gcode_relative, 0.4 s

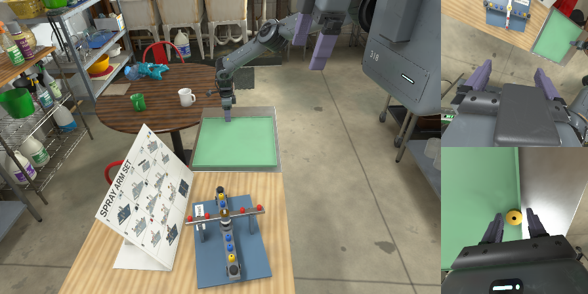R 416 -659 877, 0 0 -100, -12 -99 0, 49. L 306 25 1454, 15 -13 -98, 1 -99 13, 94. Base. Camera 538 587 1687, -4 -78 -63, -99 12 -8

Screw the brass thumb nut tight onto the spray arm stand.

T1 G91 G1 X0.2 Y-0.2 Z0.3 A0.0 B0.0 C0.0 S0.3
